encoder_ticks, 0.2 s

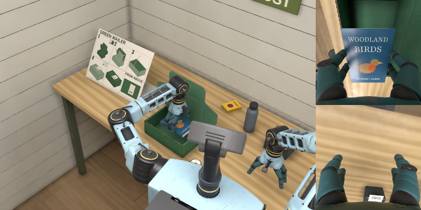R joints 142 14 -142 109 -42 53 144, 424 -91 142, 0 0 -100, 0 100 0, 112, tips 19 -66 131, 19 66 131, -19 66 131, -19 -66 131. L joints 73 62 -65 87 -98 99 13, 508 375 121, 0 0 -100, 99 -17 0, 88, tips 19 51 131, 19 -53 131, -19 -53 131, -19 52 131. Torso joints 642. Base. Camera -578 -244 1290, 63 42 -65, 55 -83 0
3659,2212,434,3291,1569,2654,3685,112,19,-66,131,19,66,131,-19,66,131,-19,-66,131,2879,2754,1306,3042,929,3177,2201,88,19,51,131,19,-53,131,-19,-53,131,-19,52,131,642,0,0,2048

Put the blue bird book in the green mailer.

3658,2212,434,3290,1569,2654,3684,112,19,-66,131,19,66,131,-19,66,131,-19,-66,131,2867,2732,1294,3013,909,3153,2193,74,19,23,130,19,-8,126,-19,-5,125,-19,6,124,642,0,0,2048
